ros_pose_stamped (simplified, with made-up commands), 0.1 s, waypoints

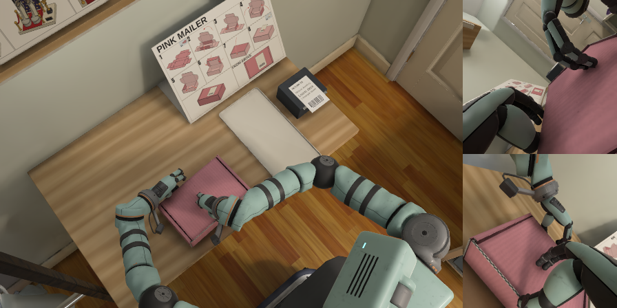R 506 98 946, -7 -1 -100, 99 12 -7, 52, tips 13 9 105, 18 71 105, 3 76 105. L 643 111 920, 11 -49 -86, -18 85 -50, 22, tips 13 -22 104, 17 -57 105, 3 -57 105. Base. Camera 217 257 2222, 28 -23 -93, -64 -77 0
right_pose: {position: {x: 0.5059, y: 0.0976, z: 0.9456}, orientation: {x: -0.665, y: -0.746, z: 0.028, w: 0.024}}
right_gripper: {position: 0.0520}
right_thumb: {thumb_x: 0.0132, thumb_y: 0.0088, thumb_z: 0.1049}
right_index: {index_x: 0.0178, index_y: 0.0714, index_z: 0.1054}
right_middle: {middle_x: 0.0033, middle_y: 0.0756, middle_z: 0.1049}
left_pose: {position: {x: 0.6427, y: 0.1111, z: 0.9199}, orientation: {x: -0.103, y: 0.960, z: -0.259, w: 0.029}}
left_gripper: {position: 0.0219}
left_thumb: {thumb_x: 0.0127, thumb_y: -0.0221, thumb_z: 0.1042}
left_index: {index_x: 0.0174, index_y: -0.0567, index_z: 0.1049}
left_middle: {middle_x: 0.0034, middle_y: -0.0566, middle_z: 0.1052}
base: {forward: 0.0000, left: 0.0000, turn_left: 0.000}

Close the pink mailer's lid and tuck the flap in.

right_pose: {position: {x: 0.5051, y: 0.0975, z: 0.9447}, orientation: {x: -0.664, y: -0.746, z: 0.033, w: 0.031}}
right_gripper: {position: 0.0601}
right_thumb: {thumb_x: 0.0131, thumb_y: 0.0026, thumb_z: 0.1048}
right_index: {index_x: 0.0180, index_y: 0.0755, index_z: 0.1054}
right_middle: {middle_x: 0.0033, middle_y: 0.0755, middle_z: 0.1051}
left_pose: {position: {x: 0.6434, y: 0.1108, z: 0.9201}, orientation: {x: -0.106, y: 0.960, z: -0.258, w: 0.029}}
left_gripper: {position: 0.0222}
left_thumb: {thumb_x: 0.0139, thumb_y: -0.0220, thumb_z: 0.1042}
left_index: {index_x: 0.0172, index_y: -0.0574, index_z: 0.1050}
left_middle: {middle_x: 0.0036, middle_y: -0.0565, middle_z: 0.1048}
base: {forward: 0.0000, left: -0.0003, turn_left: -0.001}
